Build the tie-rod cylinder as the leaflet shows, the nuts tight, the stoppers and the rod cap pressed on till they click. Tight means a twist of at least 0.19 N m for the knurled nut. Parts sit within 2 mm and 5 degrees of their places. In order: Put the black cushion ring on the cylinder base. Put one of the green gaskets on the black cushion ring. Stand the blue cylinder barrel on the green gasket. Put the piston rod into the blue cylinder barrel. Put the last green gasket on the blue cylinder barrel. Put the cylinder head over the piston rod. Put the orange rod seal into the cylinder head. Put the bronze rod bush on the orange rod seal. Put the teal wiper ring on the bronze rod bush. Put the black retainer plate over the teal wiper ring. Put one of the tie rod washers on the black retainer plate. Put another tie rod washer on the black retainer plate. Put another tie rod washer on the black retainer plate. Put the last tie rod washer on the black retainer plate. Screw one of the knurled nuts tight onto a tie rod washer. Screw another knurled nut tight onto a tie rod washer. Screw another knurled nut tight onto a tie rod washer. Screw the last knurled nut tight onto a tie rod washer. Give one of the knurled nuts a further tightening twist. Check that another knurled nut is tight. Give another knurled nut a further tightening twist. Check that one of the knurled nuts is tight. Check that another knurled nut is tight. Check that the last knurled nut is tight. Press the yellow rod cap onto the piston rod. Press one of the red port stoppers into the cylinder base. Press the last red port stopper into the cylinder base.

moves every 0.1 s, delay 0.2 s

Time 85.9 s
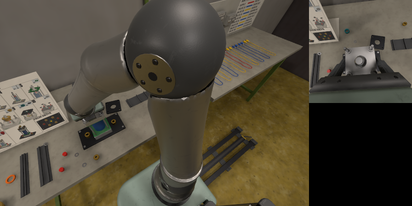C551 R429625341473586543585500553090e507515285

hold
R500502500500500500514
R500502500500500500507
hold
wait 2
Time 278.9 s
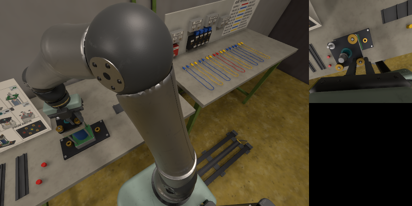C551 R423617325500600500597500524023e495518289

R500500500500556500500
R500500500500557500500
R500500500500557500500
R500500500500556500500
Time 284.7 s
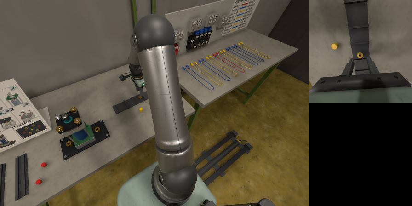C551 R480652397500600500447500585039e502534332

hold
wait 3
R500506500
R501512499
R501518499
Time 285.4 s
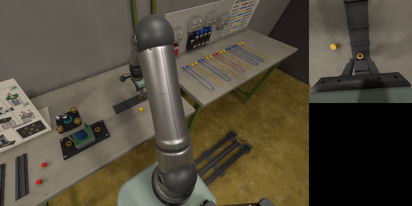C551 R480653397500600500446500584039e502535332

R500520500
R500517500
R500511500
R500505499
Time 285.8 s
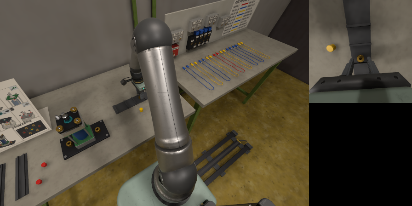C551 R480660397500600500446500584039e501538336

R500503500
hold
hold
R500500500500500500461
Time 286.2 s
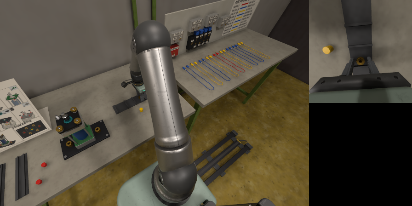C551 R480663397500600500446500584039e500539337

hold
hold
hold
R500499500
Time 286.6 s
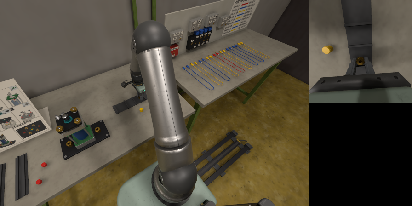C551 R480663397500600500446500584023e500539337

R500496500
R500491500
R500484500
R500478500
R500480500
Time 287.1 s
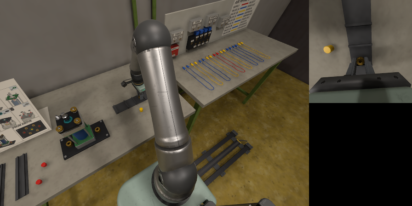C551 R480661397500600500446500584023e501538336

R500486500
R500493500
hold
R500500500
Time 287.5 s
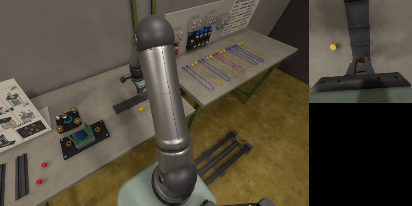C551 R480653397500600500446500584023e502535332

hold
R499499500
R497494498
R494488494500499500500
R485481487500494500500
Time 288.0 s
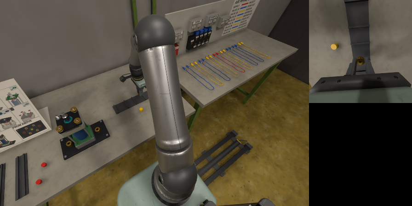C551 R480653397500600500446500584023e502535332

R476476481500489500500
R470473475500482500500
R467473472500476500500
R466474471500474500500
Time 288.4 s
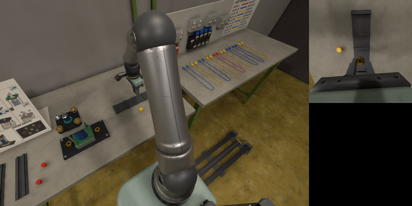C551 R473645392500600500439500579023e502530326

R464475470500474500500
R464475470500473500500
R464475470500473500500
R464476470500474500500
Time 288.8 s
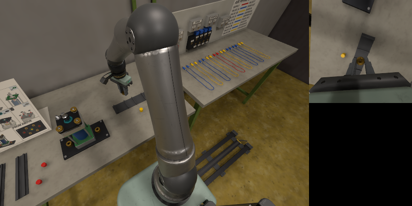C551 R458633379500600500414500551023e501525316

R464478470499474500500
R463479470499474500500
R462479470500474500500e491498489
R463480469500474500500
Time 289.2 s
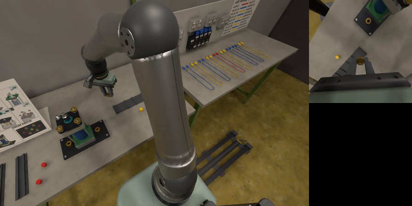C551 R442623366500600500401500513023e500522310

R463480468500473500500
R463482469500473500500
R462483468500474500500
R461486468499474500500
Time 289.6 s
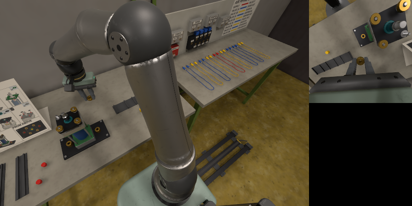C551 R426614352500600500404500472023e496522306

R461489468499475500500
R463496470500480500500
R468503473500486501500
R479509483500492501500
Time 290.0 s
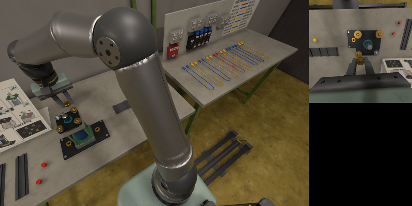C551 R409607338500600500422500437023e489524306

R491511493
R497507498
hold
hold
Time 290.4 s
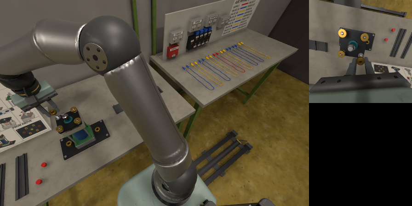C551 R399610331500600500432500427023e483527308

hold
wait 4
R500502500
R501504500
R501507500
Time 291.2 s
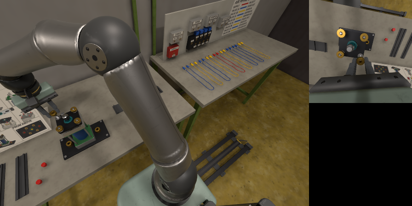C551 R399611331500600500432500427023e483527308

R500508500
R499508500
R500507500
R500505500
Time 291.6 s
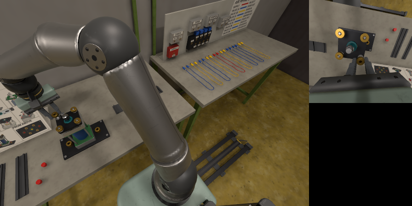C551 R399614331500600500432500427023e483528308

R500503500
hold
R500502500
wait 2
R500502500500524500500
R500502500500548500500
